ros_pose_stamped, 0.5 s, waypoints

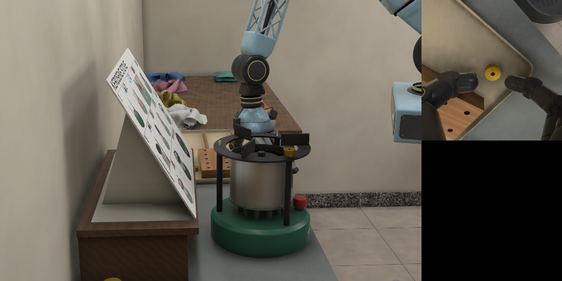R 536 76 828, -6 4 -100, -83 56 7, 35, tips 0 -30 158, 30 125 157, 0 28 160, -30 124 157. Base. Camera 241 1598 1369, 25 -92 -29, -96 -27 0
pose: {position: {x: 0.5356, y: 0.0764, z: 0.8285}, orientation: {x: 0.469, y: -0.882, z: -0.031, w: 0.018}}
gripper: {position: 0.0351}
thumb: {thumb_x: 0.0000, thumb_y: -0.0304, thumb_z: 0.1577}
index: {index_x: 0.0303, index_y: 0.1246, index_z: 0.1572}
middle: {middle_x: 0.0000, middle_y: 0.0280, middle_z: 0.1604}
ring: {ring_x: -0.0303, ring_y: 0.1242, ring_z: 0.1573}
base: {forward: 0.0000, left: 0.0000, turn_left: 0.000}

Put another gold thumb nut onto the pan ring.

pose: {position: {x: 0.5341, y: 0.0761, z: 0.8126}, orientation: {x: 0.472, y: -0.881, z: -0.030, w: 0.018}}
gripper: {position: 0.0225}
thumb: {thumb_x: 0.0000, thumb_y: -0.0245, thumb_z: 0.1577}
index: {index_x: 0.0303, index_y: 0.1238, index_z: 0.1571}
middle: {middle_x: 0.0000, middle_y: 0.0203, middle_z: 0.1604}
base: {forward: 0.0001, left: 0.0000, turn_left: 0.000}
